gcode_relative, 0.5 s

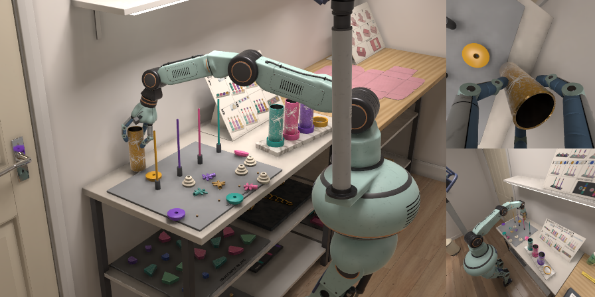R 739 212 132, 26 19 -95, 96 -16 24, 53, tips 0 -32 146, 32 19 146, -30 17 146. Base. Camera -680 1596 1057, 53 -72 -44, -80 -59 0

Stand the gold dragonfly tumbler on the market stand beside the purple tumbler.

G91 G1 X-23.3 Y-94.1 Z56.4 A-2.3 B3.2 C6.8 S38.2
